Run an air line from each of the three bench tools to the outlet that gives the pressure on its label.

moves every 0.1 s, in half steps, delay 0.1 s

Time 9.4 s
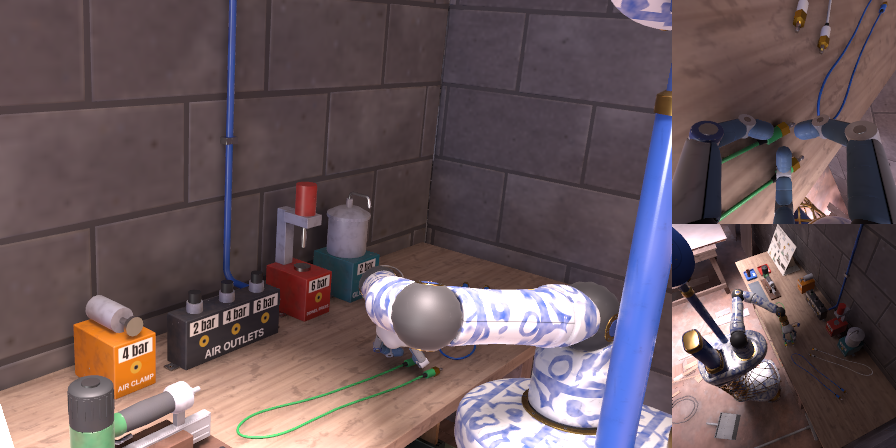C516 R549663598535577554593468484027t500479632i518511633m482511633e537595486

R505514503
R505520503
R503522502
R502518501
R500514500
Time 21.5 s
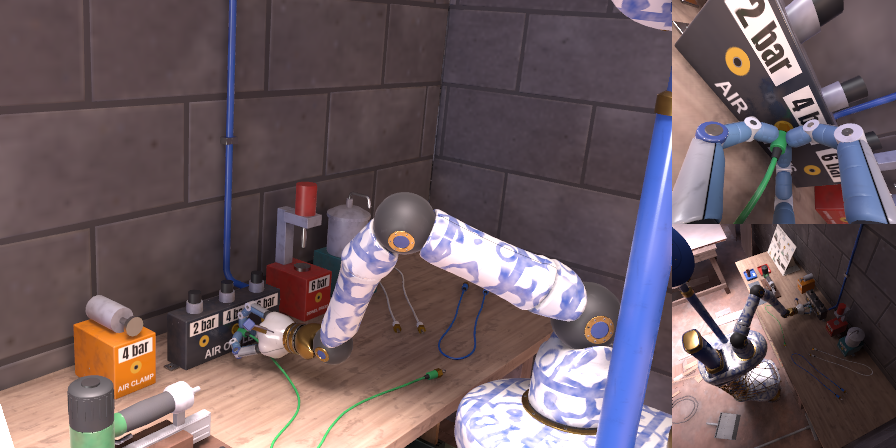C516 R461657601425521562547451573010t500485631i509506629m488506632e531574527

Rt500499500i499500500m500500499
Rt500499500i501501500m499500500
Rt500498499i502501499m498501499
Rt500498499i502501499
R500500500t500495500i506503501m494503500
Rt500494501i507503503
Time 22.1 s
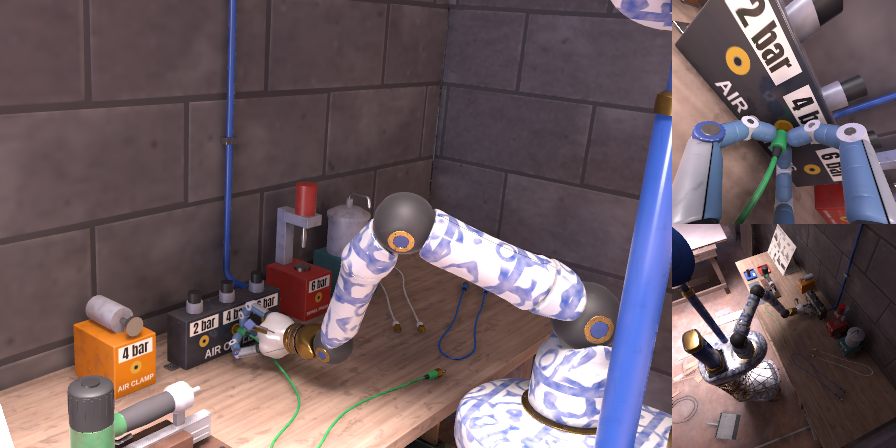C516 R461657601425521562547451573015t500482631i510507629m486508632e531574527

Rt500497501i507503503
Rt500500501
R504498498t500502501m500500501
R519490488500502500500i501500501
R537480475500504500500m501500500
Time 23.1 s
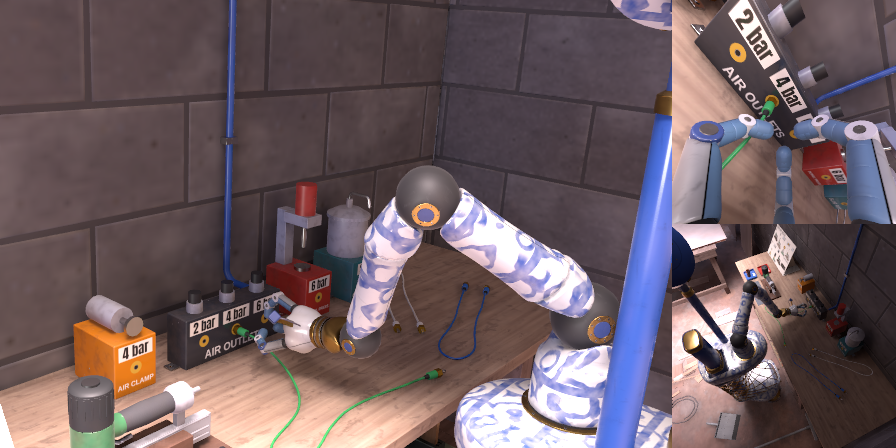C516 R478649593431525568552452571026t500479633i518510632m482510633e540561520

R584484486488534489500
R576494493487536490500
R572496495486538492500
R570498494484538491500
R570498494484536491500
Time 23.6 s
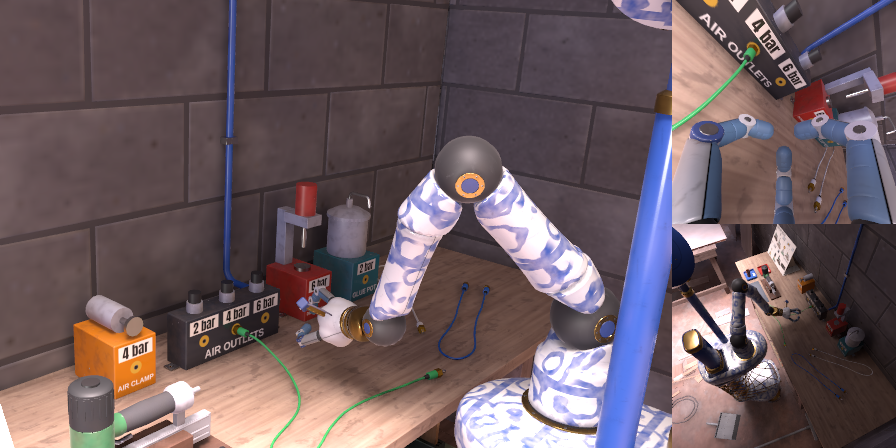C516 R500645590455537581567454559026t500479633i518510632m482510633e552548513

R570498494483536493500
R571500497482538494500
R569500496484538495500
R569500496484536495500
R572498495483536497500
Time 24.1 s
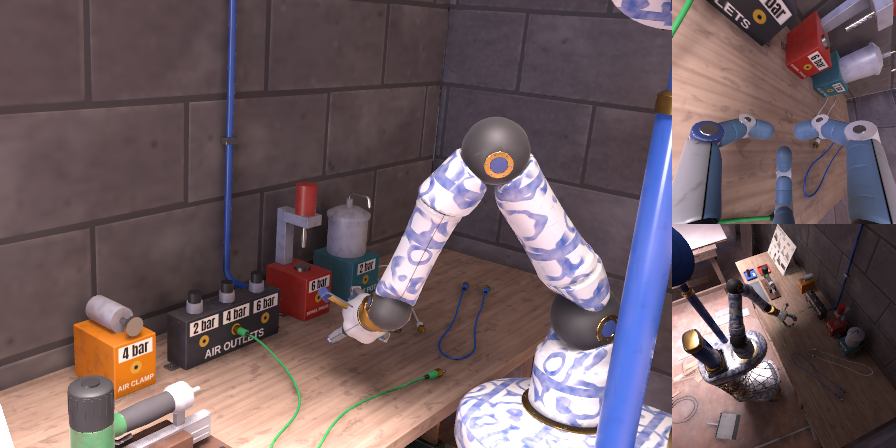C516 R519645588484551584580458542026t500479633i518510632m482510633e561541514

R571498497482536499500
R571498497482538499500
R571500497481538501500
R571500497483536502500
R570506499483536502500
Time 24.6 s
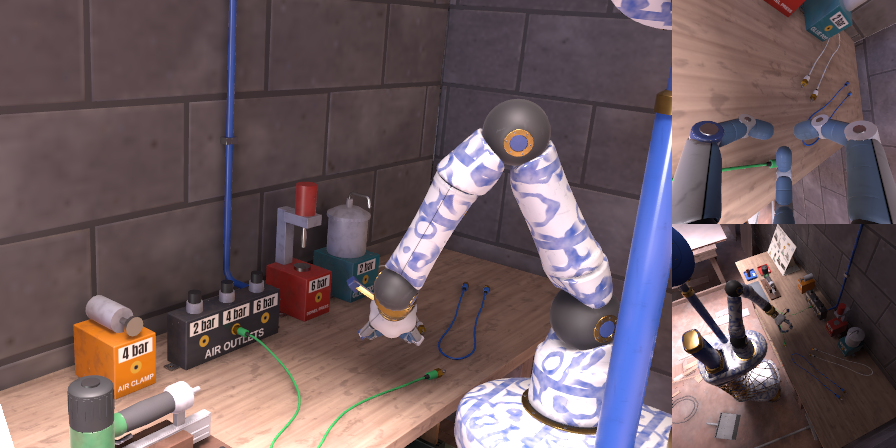C516 R541645587512566575591463518026t500479633i518510632m482510633e571534522

R566524497484534504500
R559546497485532505500
R548558497489526503500e456524500
R534562497492520502500
R524552498494514503500
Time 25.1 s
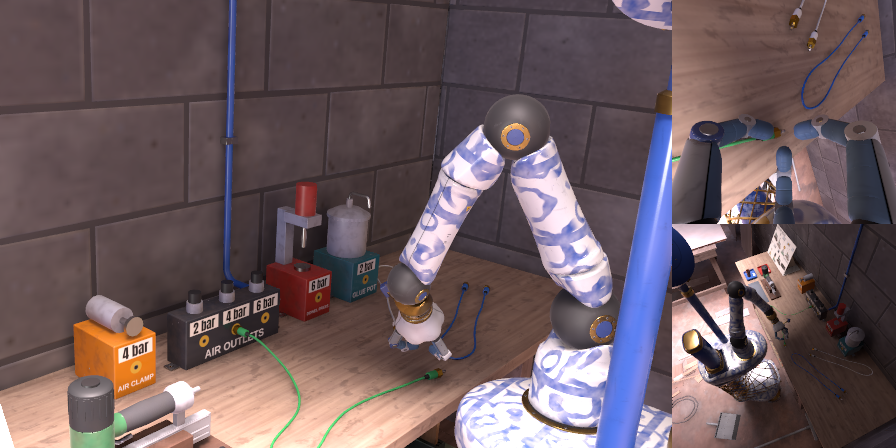C516 R555654586527574562594467499026t500479633i518510632m482510633e567535524

R517538498495510501500
R510520499
R503506499
hold
hold
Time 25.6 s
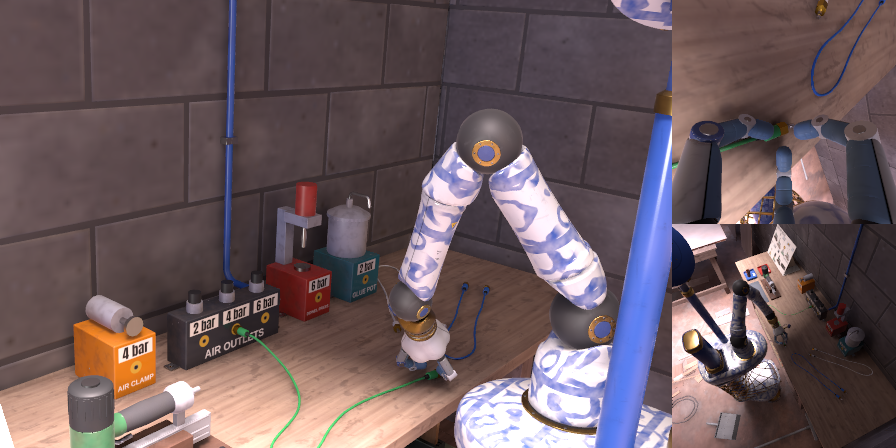C516 R559662585531576557594467493026t500479633i518510632m482510633e560540524

R500508504499498502500
R502516508
R503522506500498500500
R501522503
R499518502
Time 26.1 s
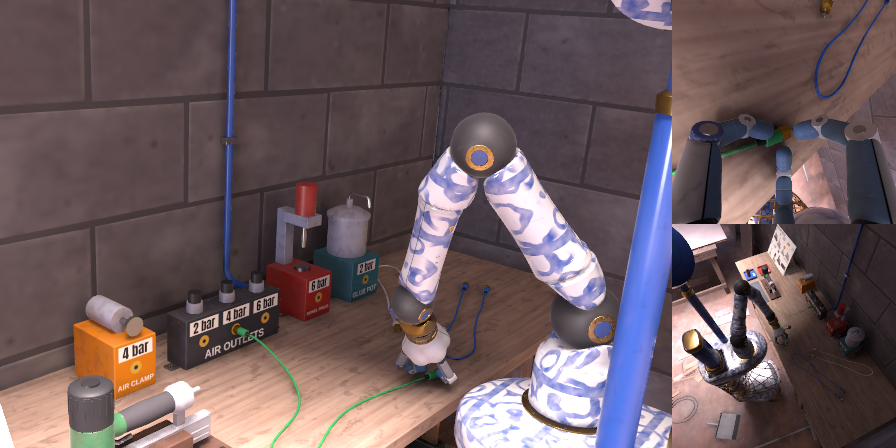C516 R560665586530577557595468494026t500479633i518510632m482510633e557542524

R499512502
R500508500
R502510501
Rt500504501i496498500m504497500
hold
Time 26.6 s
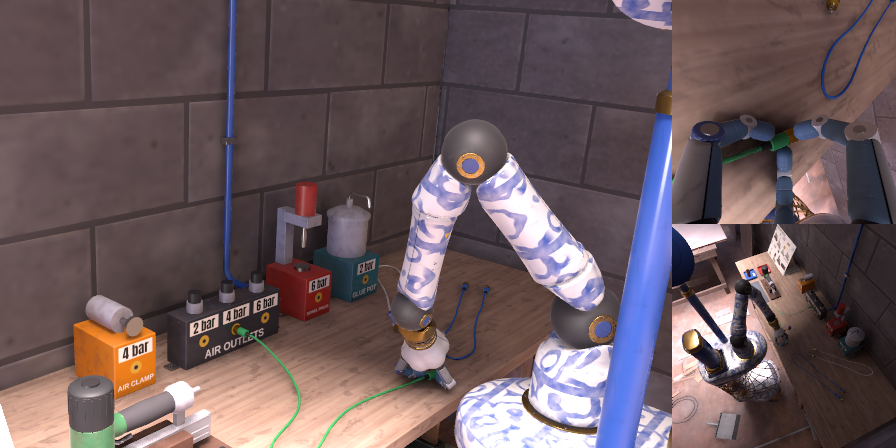C516 R559668587529577557595469494025t500480631i518510632m483511632e554544524

Rt500504501i496498500
Rt500499500i496498500m499499500
Rt500498500i496498500
Ri498499500
Rt500503499i496498497m504496497
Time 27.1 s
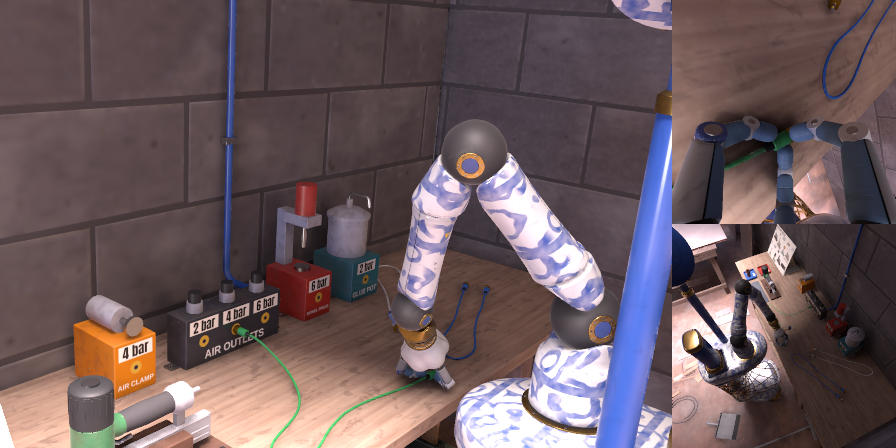C516 R559668587529577557595469494018t500483632i514508633m486510632e554544524

hold
R502504501m504496498
R503498502m504496498
R503492502t500503499i497498499m505495497
R502484501t500504499m506495496
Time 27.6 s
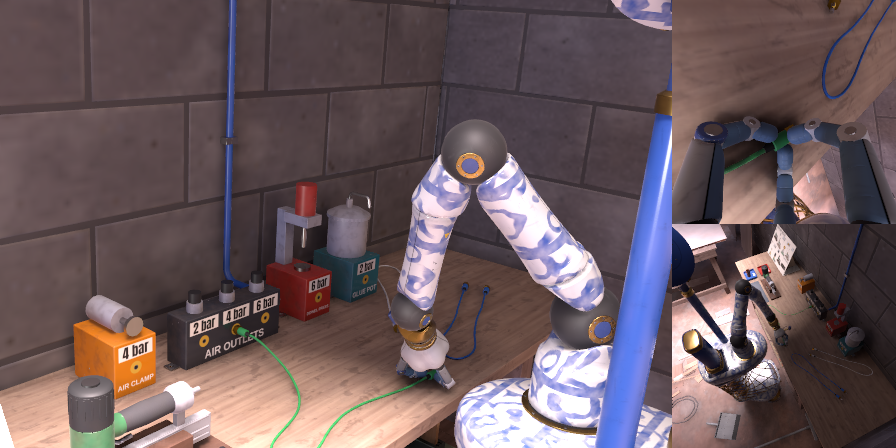C516 R559668587529577557595469494014t500484631i511506630m486509632e554544524

R500478500t500505498i496498498
R501474498t500506498i496498498m507494495
R500472500t500506497i496498498m508494494
R500470500m509493493
R500478500t500507496i497498499m510492493
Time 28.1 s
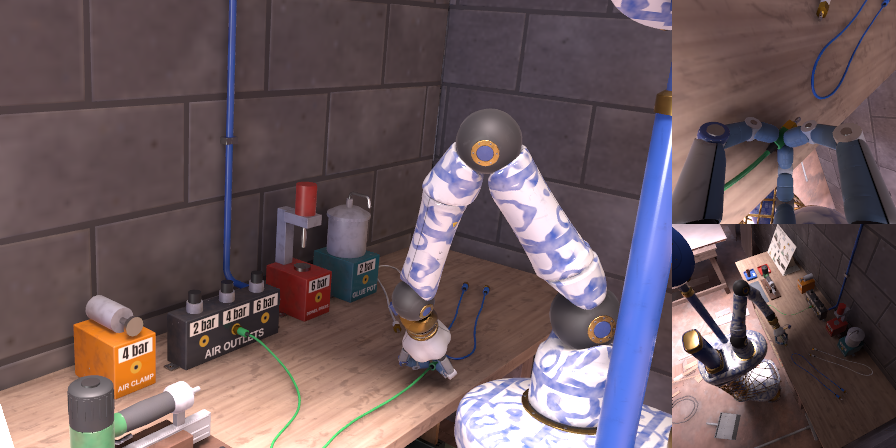C516 R560662587529577557595468494010t500485632i507504628m487509633e560540525

R500490500
hold
Rt500507495m509491492
hold
hold
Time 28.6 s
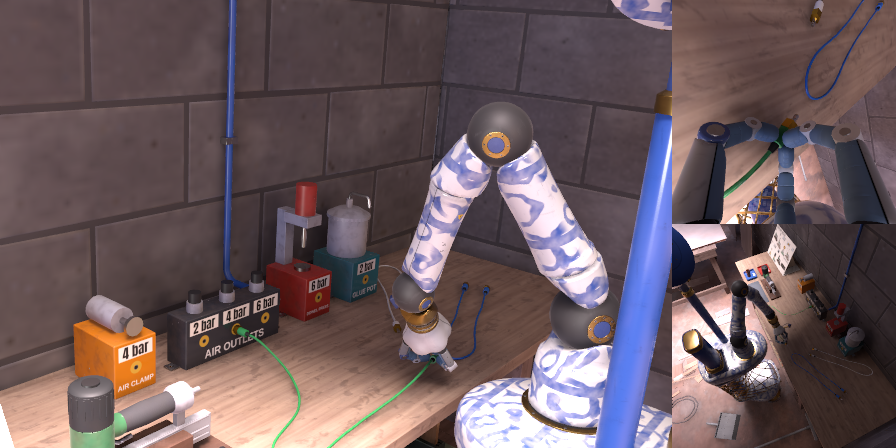C516 R560659587530577557595468494009t500485633i507504628m488510633e564538526

Ri498499501m508490492
hold
hold
hold
hold
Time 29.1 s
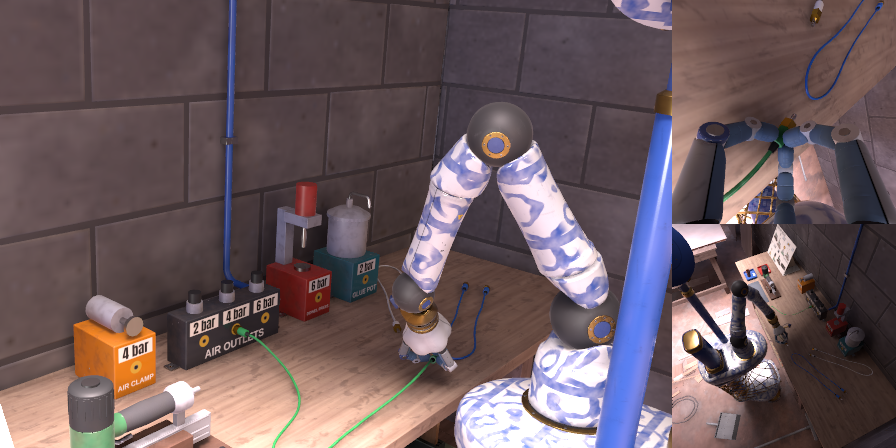C516 R560659587530577557595468494010t500484633i507504629m488509633e564538526

R493476496500496500500
R483450493501494498500
R476426489503490499500t500508494i499498499m507490491
R468410488503488499500t500509493i497498498m509489490
R461402484503486499500t500510493i496497497m510488489
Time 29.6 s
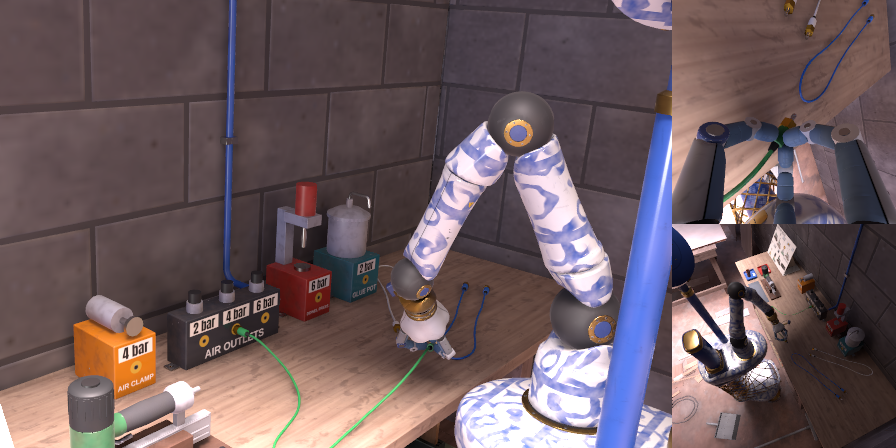C516 R556650585527576559595468498010t500484633i507504629m488509633e573532527

R452406479503484499500t500511492i495497497m512488488
R432428470504480498500
R414454462506476497500i496497499m511487488
R400480456506472497500i497498499m511487487
R397494454505472499500e452516468
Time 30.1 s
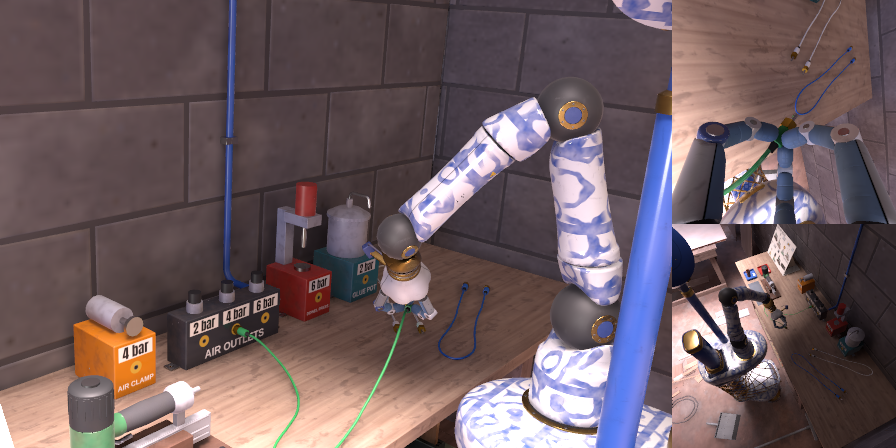C516 R541630579517574565593467513009t500484633i506503628m488509633e587527527

R397500454504472500500i498498500e449520464
R397502454504472500500
R396502456504470500500
R396502456506470501500t500512491i498499501m512487487
R397502454505470503500
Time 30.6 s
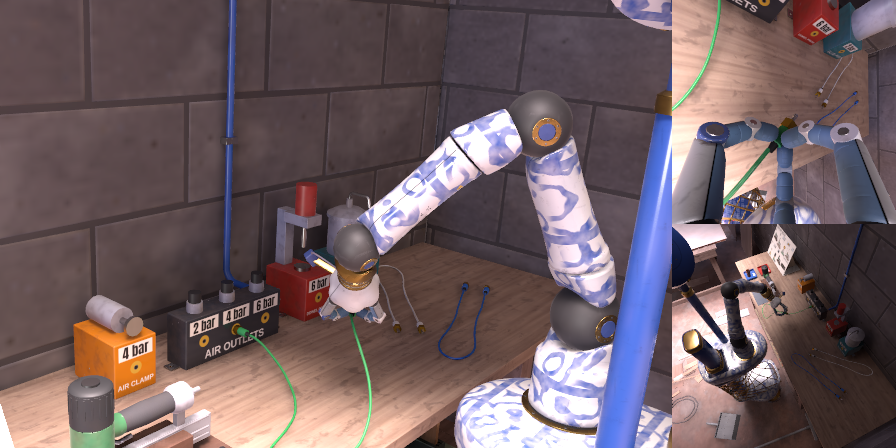C516 R513629567501571571587464534009t500484633i506502627m488508633e574533519

R399502455503470502500
R398500457503470502500i499499501
R396502456505470503500
R399502455505470503500e459534474
R399502455505470503500
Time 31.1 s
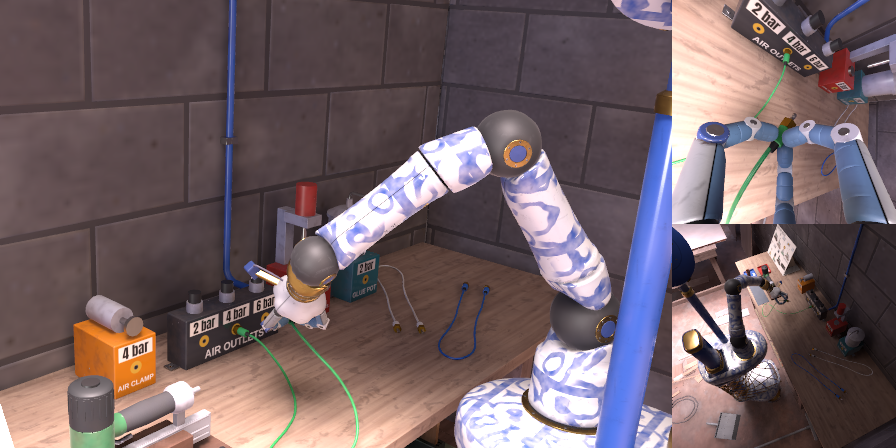C516 R485629555482567572576463554009t500484633i507503629m488508633e563540513

R398504457505470503500
R398514460504470505500
R405536468504470505500
R413558475504468505500t500512490i498499500m512486486
R420576482504470505500
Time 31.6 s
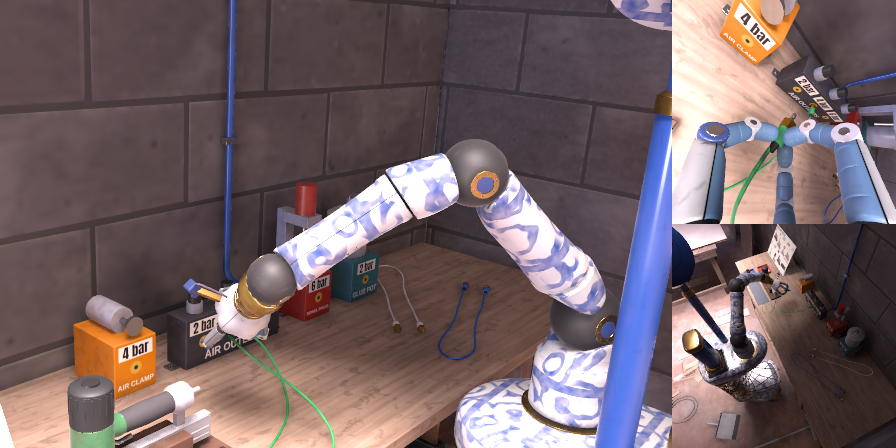C516 R459632544463563568560461570010t500484633i507503629m488508633e551551509

R431586488504472505500e456562479
R433584496502472504500e457564482
R434574506502474504500e462562494
R440552521501478505500
R447532532500484504500
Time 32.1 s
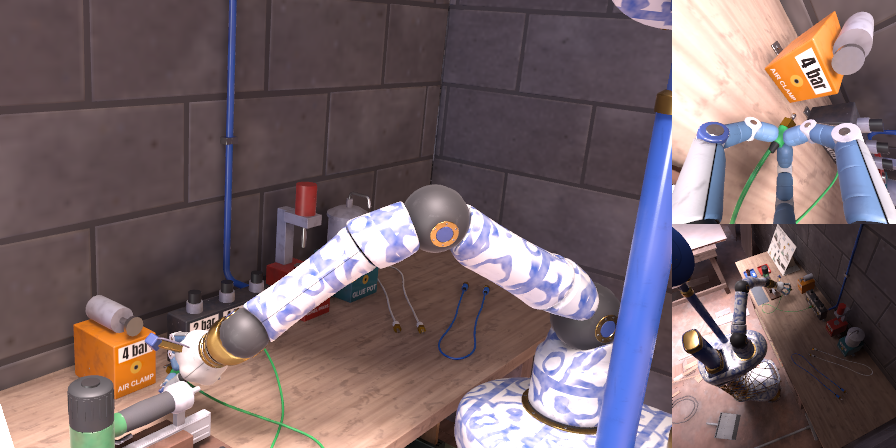C516 R437654542445560558541459581010t500484633i507504630m488508633e537570506

R459514534501490503500
R471508527501492503500
R485502514i499499501
Rt500509493i502501502m508489490
hold
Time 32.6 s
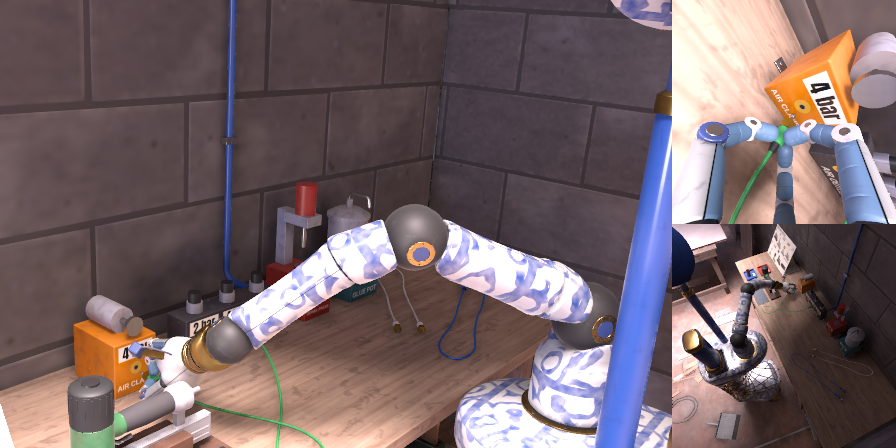C516 R429657547439558554536459584010t500484633i508504630m488508633e534575510

Ri501500501
Rt500510493m508489491
R498498503498502499500
R494496506496504495500
R491496508496504495500i499499499
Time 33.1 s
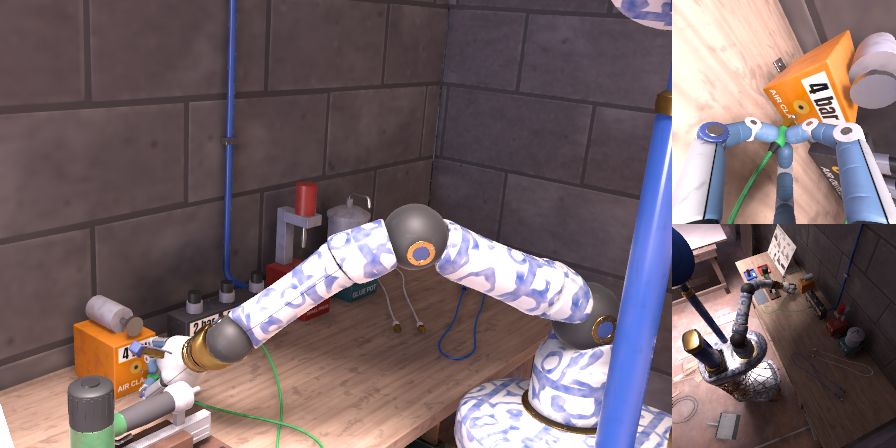C516 R429657548439558554536460584012t500485632i510505632m488509632e533575510

R489496512
R490498510
R491500508
R492500507
R492500507
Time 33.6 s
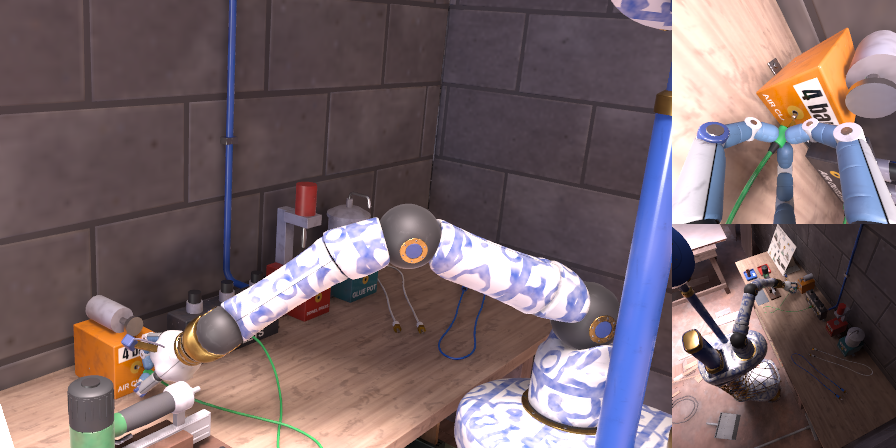C516 R426656550442561554537460584012t500485632i510505631m488509632e532576515

R491498508
R490498510
R489500512t500510492i497497498m509489491
R489500512t500511492i495497497m511488490
R491500511500500500500i494496496m512488489
